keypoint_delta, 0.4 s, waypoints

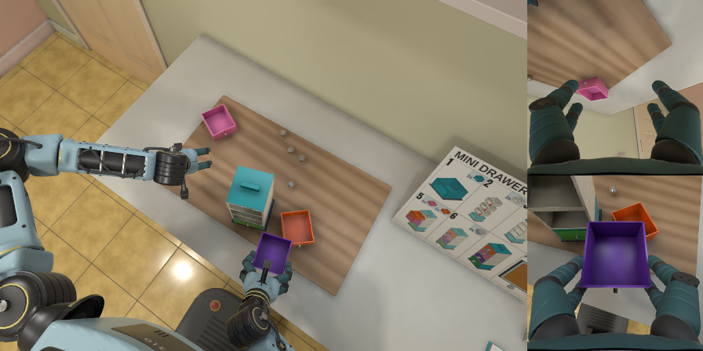R 8 900 97, 19 77 61, 96 -1 -29, 79, tips 18 -46 131, 19 48 131, -19 48 131, -19 -47 132. L -216 854 384, -6 87 49, -99 0 -11, 97, tips 19 57 131, 19 -57 131, -19 -57 131, -19 57 131. Base. Camera 1855, 0 93 36, 100 0 0

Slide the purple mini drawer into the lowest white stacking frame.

R415518533512492505486492517t500516500i500476499m500475499r500523499 L499501501496499499505499500t500500500i500499500m500500500r500500499 B500500500
